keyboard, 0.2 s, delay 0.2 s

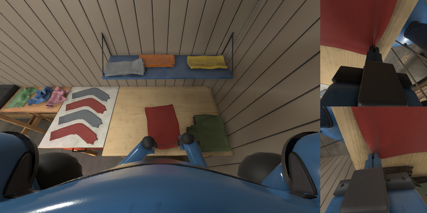R 156 836 181, -1 100 7, -11 -7 99, 6. L -66 836 158, -1 100 7, 11 7 -99, 4. Base. Head 0 58. Camera 858, 0 85 53, 100 0 0

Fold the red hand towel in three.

R> a1 s5 e1 x5 L> a1 s3 x2
